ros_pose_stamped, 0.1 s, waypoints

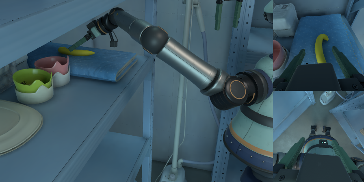R 279 54 194, 0 0 -100, 0 -100 0, 80. L 620 549 90, 58 57 -59, 70 -71 1, 80. Camera -623 939 502, 79 -43 -44, -48 -88 1
right_pose: {position: {x: 0.2793, y: 0.0542, z: 0.1936}, orientation: {x: -1.000, y: 0.001, z: 0.001, w: 0.000}}
right_gripper: {position: 0.0800}
left_pose: {position: {x: 0.6198, y: 0.5485, z: 0.0897}, orientation: {x: -0.823, y: -0.340, z: -0.422, w: 0.170}}
left_gripper: {position: 0.0800}

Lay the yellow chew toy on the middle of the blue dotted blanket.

right_pose: {position: {x: 0.2792, y: 0.0543, z: 0.1936}, orientation: {x: -1.000, y: 0.001, z: 0.001, w: 0.001}}
left_pose: {position: {x: 0.5861, y: 0.5176, z: 0.1004}, orientation: {x: -0.821, y: -0.339, z: -0.426, w: 0.172}}
